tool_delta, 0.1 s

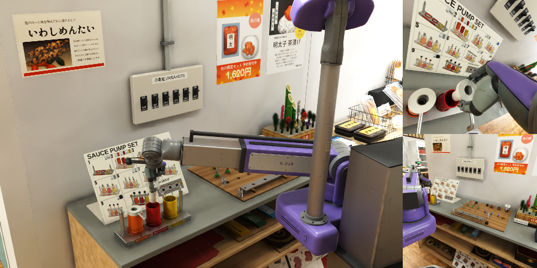R -193 733 1363, 0 100 1, -7 -1 100, 47, tips 15 15 122, 24 77 123, 6 77 123, -8 28 64, -17 31 57. Base. Camera 925, 0 36 93, 100 0 0

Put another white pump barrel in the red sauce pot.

R503496536501500500485t502530492i498483498m500483495r500500499l501500501 B500500500
